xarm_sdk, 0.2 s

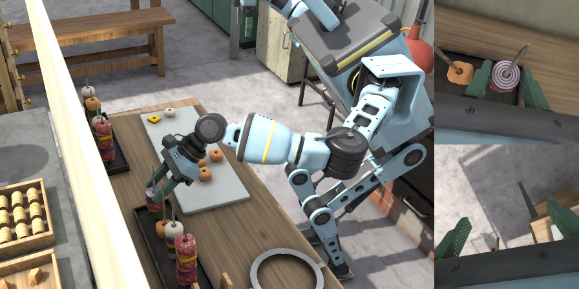R 363 -231 237, 0 0 -100, 0 100 0, 110. L 743 428 104, 69 15 -70, 22 -98 1, 43. Base. Camera 771 1260 848, -17 -79 -59, -98 20 2
right.set_servo_cartesian([363.4, -231.2, 236.5, 180.0, 0.0, 180.0])
right.set_gripper_position(850)
left.set_servo_cartesian([742.9, 427.8, 104.2, 179.3, -45.2, 13.2])
left.set_gripper_position(329)
base.move(0.0, 0.0, 0.0)

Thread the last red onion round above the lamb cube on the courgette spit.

right.set_servo_cartesian([363.3, -231.2, 236.5, 180.0, 0.0, 180.0])
left.set_servo_cartesian([742.9, 427.8, 102.3, 179.4, -45.2, 13.2])
left.set_gripper_position(430)
base.move(0.2, 0.0, 0.0)
